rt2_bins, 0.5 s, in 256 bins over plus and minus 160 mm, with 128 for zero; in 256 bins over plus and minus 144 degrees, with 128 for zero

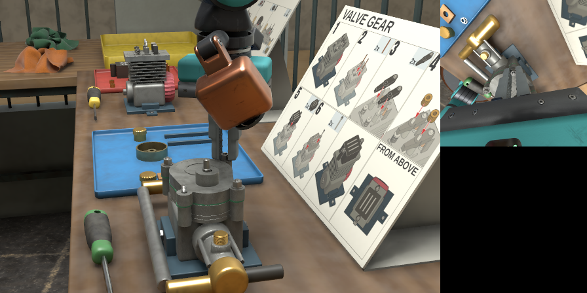R 538 72 116, 0 0 -100, 91 -41 0, 10. Camera 395 -604 373, 19 92 -35, 98 -20 0

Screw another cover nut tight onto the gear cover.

0 128 128 128 128 128 128 196
